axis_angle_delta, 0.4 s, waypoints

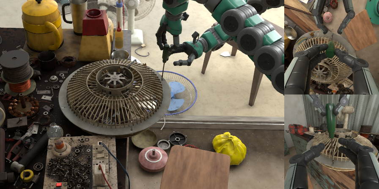R 757 -89 153, 50 86 1, 86 -50 7, 32, tips 0 -25 145, 12 24 146, -12 24 147. L 772 -47 234, 10 -5 -99, -86 50 -11, 12, tips 0 14 145, 12 -16 146, -12 -14 146. Camera 435 1195 1163, 24 -70 -67, -94 -35 3

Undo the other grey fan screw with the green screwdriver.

right position: 0.0 -0.1 0.0; gripper: 3.2; thumb: 0.0 0.0 0.0; index: 0.0 0.0 0.0; middle: 0.0 0.0 0.0
left position: 0.4 0.1 0.0; rotation: 0.08 -0.02 -1.00 49.6; gripper: 0.0; thumb: 0.0 -2.5 -1.3; index: 0.0 2.2 -1.0; middle: 0.0 2.2 -1.0
